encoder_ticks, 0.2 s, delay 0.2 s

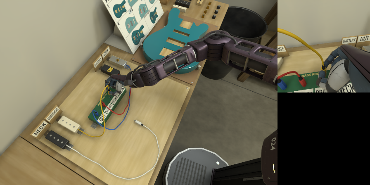R joints 70 37 -86 86 26 -43 122, 655 -82 69, 36 60 -71, 86 -51 0, 1, tips 15 30 91, 15 50 92, 6 38 53, -9 35 47, -18 35 43. Torso joints 711. Base. Camera 414 196 656, 18 -48 -86, -93 -38 1
2840,2466,1066,3027,2345,1561,3435,1,15,30,91,15,50,92,6,38,53,-9,35,47,-18,35,43,711,0,0,2048

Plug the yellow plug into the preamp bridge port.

2813,2459,1074,3020,2306,1571,3453,0,17,47,81,18,34,82,6,38,53,-9,35,47,-18,35,42,711,0,0,2048
